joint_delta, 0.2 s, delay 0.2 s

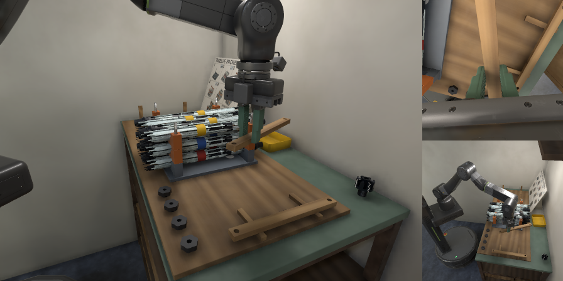R joints 62 60 44 0 76 -42, 325 -637 165, 0 0 -100, -34 -94 0, 21. Torso joints 443. Base. Camera -151 -734 343, 87 34 -37, 37 -93 1

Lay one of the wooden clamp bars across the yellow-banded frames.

R402501404503594215479 B500500500
